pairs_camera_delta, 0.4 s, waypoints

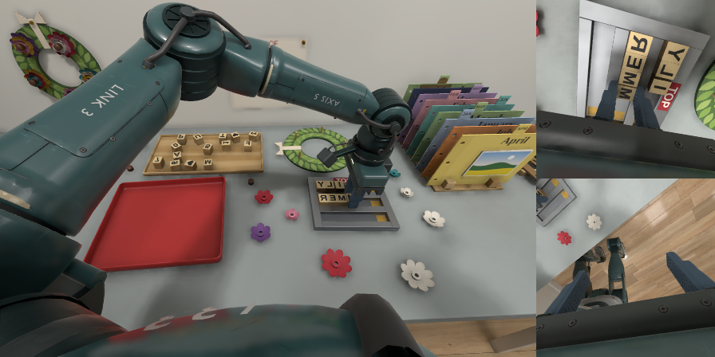R 355 6 138, 0 70 71, 93 26 -25, 110. L 184 42 528, 0 69 72, 0 -72 69, 23. Base. Head 21 46. Camera 1237, 0 -70 -71

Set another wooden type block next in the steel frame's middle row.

R: position x=+0 y=+0 z=+0 | L: position x=-2 y=+3 z=+3 rotation rx=-0.5 ry=+0.3 rz=+0.5 grip=-6 | base forward=-1 left=+0 turn_left=+0.0 | head pan=-0.1 tilt=-0.1
